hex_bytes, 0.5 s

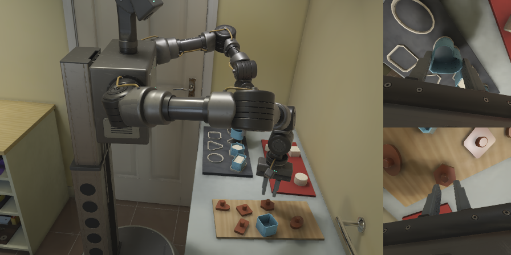R 303 717 869, -1 100 0, -97 -1 24, 25. L 250 708 1281, 1 100 0, 59 0 -81, 55. Base. Camera 1647, 2 48 88, 100 -5 0

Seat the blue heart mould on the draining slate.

8397E7805800800800C6079E8247FE8018137DA830800800800
